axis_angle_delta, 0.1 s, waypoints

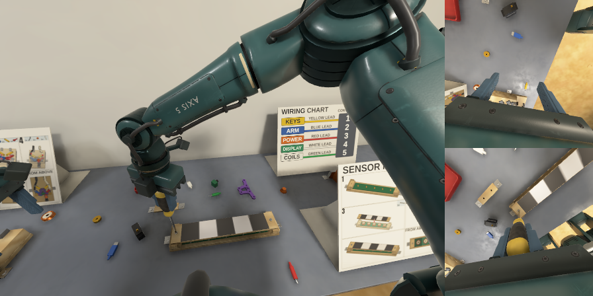R 366 98 191, -2 1 -100, -46 -89 0, 29. L 329 386 212, 0 0 -100, -100 0 0, 80. Base. Head -8 34. Camera 117 -12 519, 82 -11 -56, -14 -99 0

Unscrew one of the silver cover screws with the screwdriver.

right position: 0.0 0.0 -0.5; rotation: -0.01 0.00 1.00 38.5; gripper: 0.0
left position: 0.0 0.0 0.0; rotation: -1.00 0.06 -0.06 0.3
base: 0.1 0.0 0.0
head: 0.0 -0.1
